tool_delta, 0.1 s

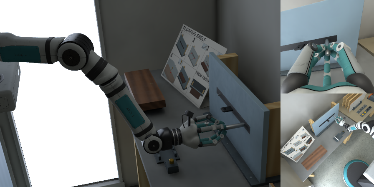R 215 832 1279, 99 -2 16, 9 91 -41, 12, tips 0 -14 145, 14 -5 146, 8 13 146, -8 11 145, -12 -4 145. Base. Camera 1002, -4 46 89, 100 9 0

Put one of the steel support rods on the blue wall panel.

R499500504500499464500t500500499i500500499m500500499r501499499l501500500 B500500500
